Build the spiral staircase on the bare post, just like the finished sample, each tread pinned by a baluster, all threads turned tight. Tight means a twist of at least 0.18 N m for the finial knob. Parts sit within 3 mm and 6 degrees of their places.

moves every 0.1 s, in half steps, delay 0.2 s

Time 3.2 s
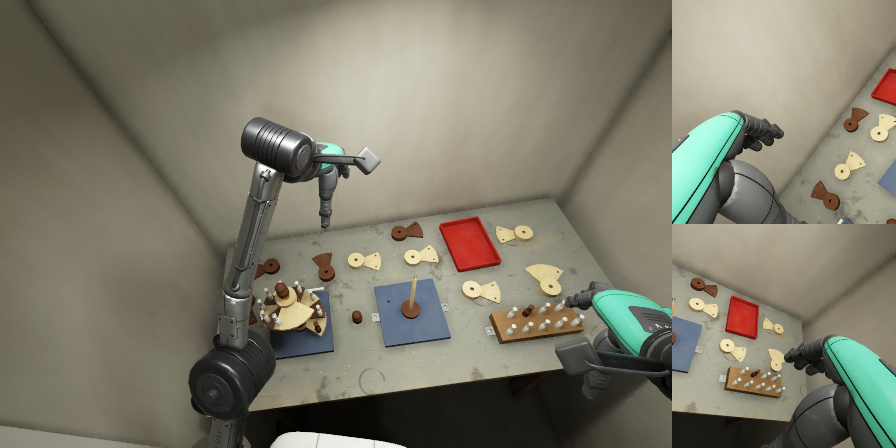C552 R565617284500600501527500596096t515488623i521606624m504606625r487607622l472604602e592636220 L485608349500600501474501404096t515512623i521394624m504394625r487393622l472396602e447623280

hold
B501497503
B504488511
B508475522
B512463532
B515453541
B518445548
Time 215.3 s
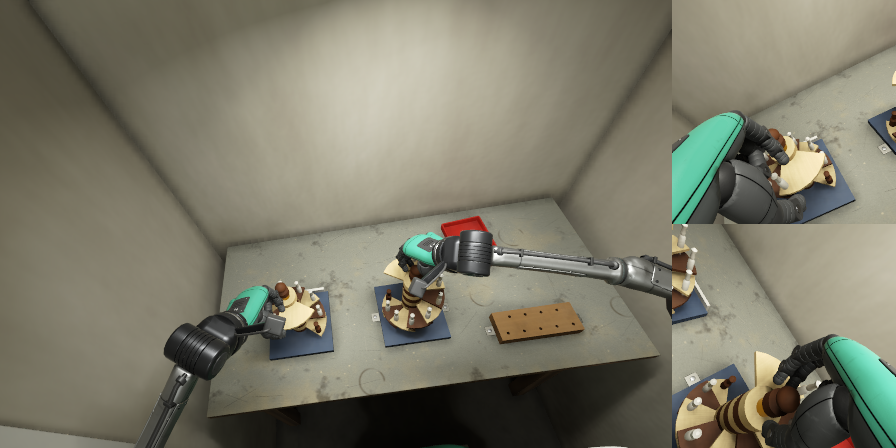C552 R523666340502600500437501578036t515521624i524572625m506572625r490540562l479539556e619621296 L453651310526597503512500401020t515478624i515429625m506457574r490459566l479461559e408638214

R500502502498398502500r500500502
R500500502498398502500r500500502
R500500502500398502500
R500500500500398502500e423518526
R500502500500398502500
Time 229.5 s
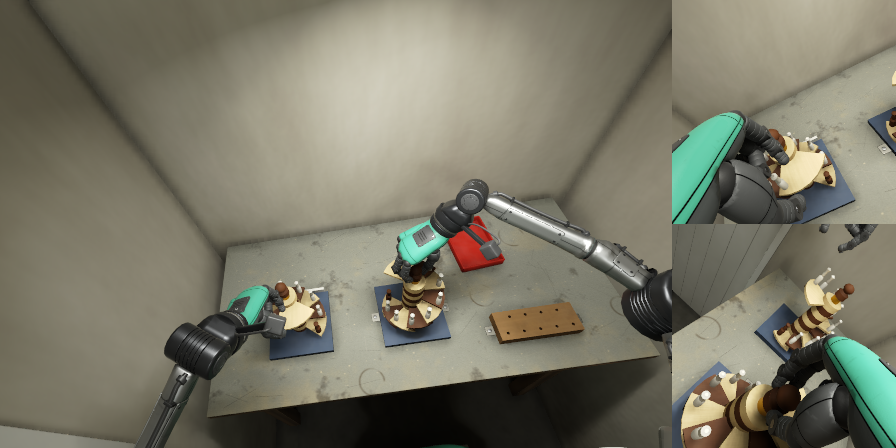C552 R524666340501600500402502482019t515531623i524565625m505564624r490540563l479539557e613631300 L453651310526597503512500401020t515478624i515429625m506457574r490459566l479461559e408638214

R498498498500598500500l500500498e513434475
R498498500500598500500
R498498500500598500500r500501498l500501498
R498498500500600500500
R498498500500602498500e432448501
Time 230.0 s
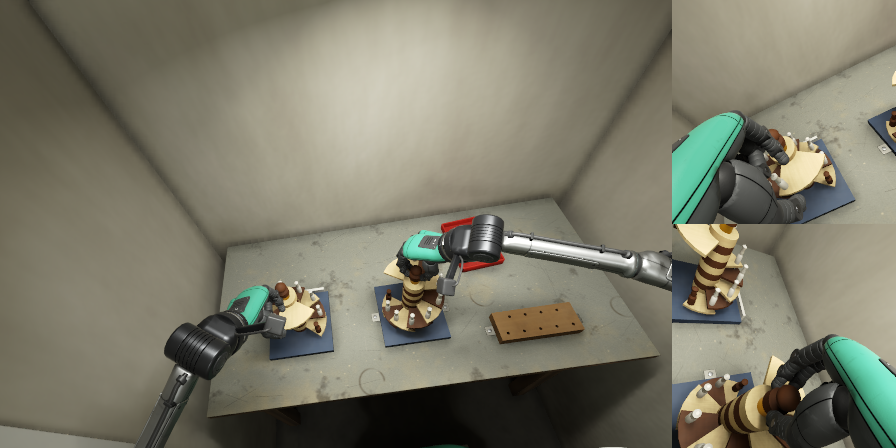C552 R524666340500600500425500566019t515531624i524565625m506564625r491540559l479539553e621616293 L453651310526597503512500401020t515478624i515429625m506457574r490459566l479461559e408638214

R498498500500604498500r499501499l500501499
R498498500500604498500e407464504
R500498502498604498500
R502498502498604498500r500501499l500501499e399490505
R502498502498604498500
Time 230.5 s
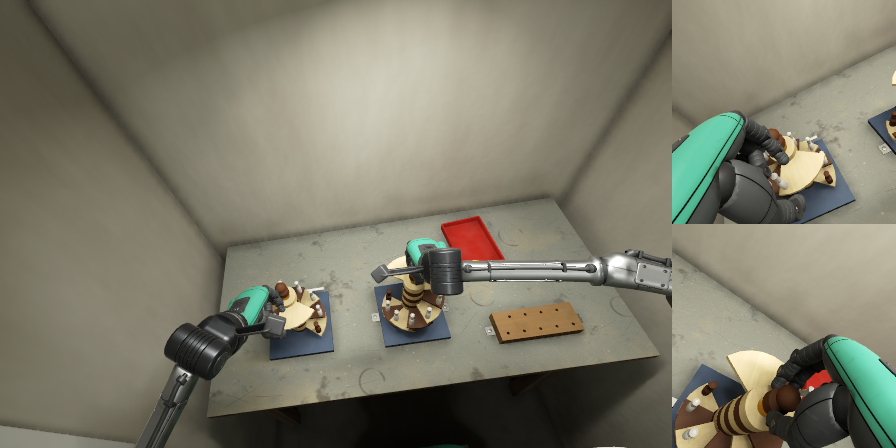C552 R524666340500600501508499600019t515531624i524565625m506564625r490541557l478541552e604605293 L453651310526597503512500401020t515478624i515429625m506457574r490459566l479461559e408638214

R502498502500602498500e403510502
R502498500500586498500
R502498500498566500500
R502498500498544500500
R502498500498526500500
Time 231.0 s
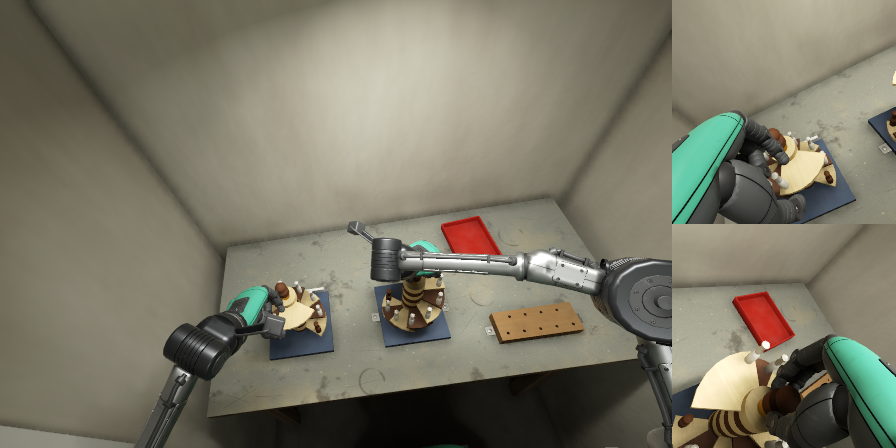C552 R523666340500600501582499557019t514530624i523564625m506563625r490542556l478542551e581605294 L453651310526597503512500401020t515478624i515429625m506457574r490459566l479461559e408638214

R502498500498514500500
hold
hold
R504498500498498500500t503522492i499489496m500491496r500501500
R504498500498494500500t501510498i499496499m500496499
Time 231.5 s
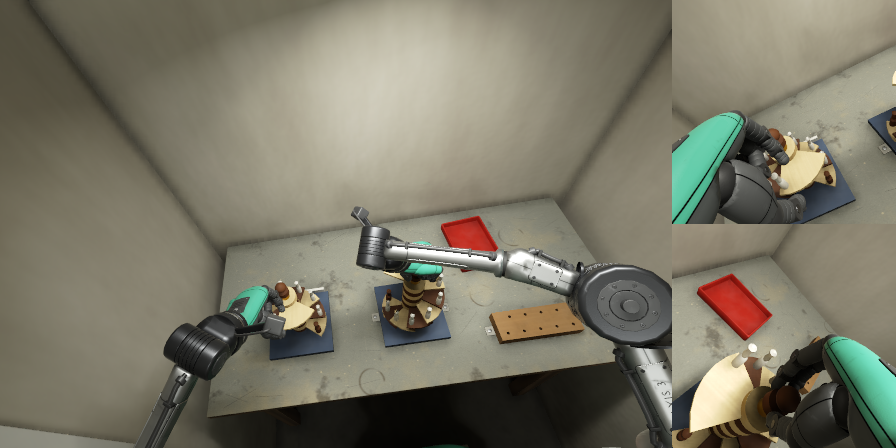C552 R523666341500600501593499537019t514530624i523564625m506563625r490542556l478542551e575608294 L453651310526597503512500401020t515478624i515429625m506457574r490459566l479461559e408638214

R502498500498486500500t500499500i500501500m500501500r500499500
R502498500498470500500t500499500r500499500
R502498500498440502500t500499500i500502500m500502500e549478497
R502498498498412502500t500499500i500503500m500502500
R500500496500400500500t499497499i500505500m500505500
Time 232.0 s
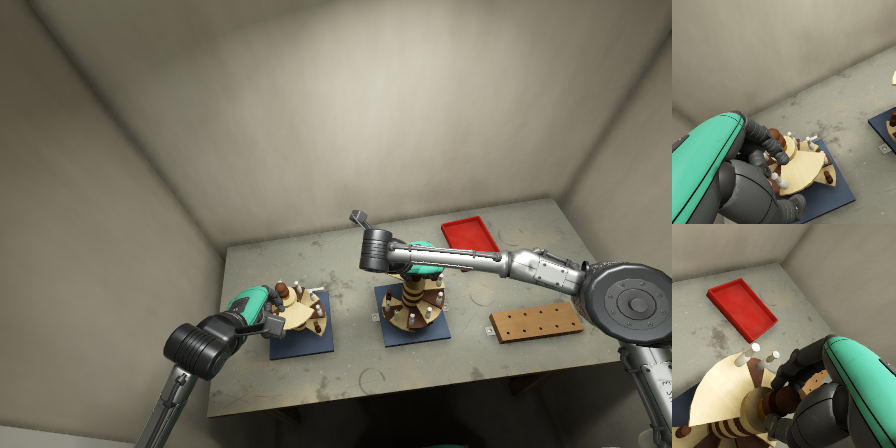C552 R524666341501600501588499548023t515527624i524565625m506564625r490542556l478542551e578607294 L453651310526597503512500401020t515478624i515429625m506457574r490459566l479461559e408638214

R500500496500396500500t499495499i500505500m500506500r500498503l500499501e593490494
R500500498498396502500t500495500i500504500m501506500r500499506l501498505
R500500500498396502500t501497500r500499505l500498504
R500500500500396502500l501498506e593530494
R500500500500396502500t500501500i500501500r500500502
